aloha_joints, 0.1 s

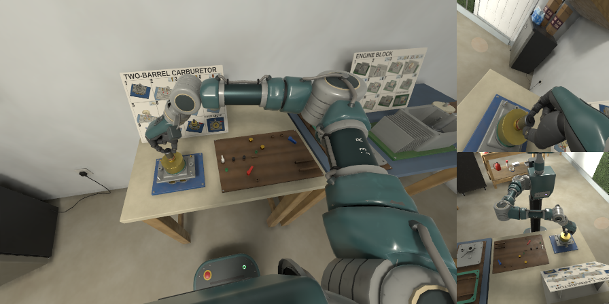R joints 94 24 -92 102 94 -51 -3, 474 129 151, 2 1 -100, 17 99 1, 10, tips 16 29 125, 16 63 126, 6 45 70, -10 42 62, -22 41 56. Torso joints 680. Base. Head -10 52. Camera 129 -15 546, 60 -11 -79, -17 -98 0
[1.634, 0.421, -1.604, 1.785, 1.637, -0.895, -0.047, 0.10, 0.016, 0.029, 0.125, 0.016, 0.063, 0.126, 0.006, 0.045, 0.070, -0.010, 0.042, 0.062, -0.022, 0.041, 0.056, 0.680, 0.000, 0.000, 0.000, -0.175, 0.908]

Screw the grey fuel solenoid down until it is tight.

[1.635, 0.421, -1.604, 1.787, 1.636, -0.894, -0.044, 0.15, 0.016, 0.025, 0.124, 0.015, 0.067, 0.125, 0.006, 0.044, 0.069, -0.010, 0.042, 0.062, -0.021, 0.041, 0.056, 0.680, 0.000, 0.000, 0.000, -0.175, 0.908]
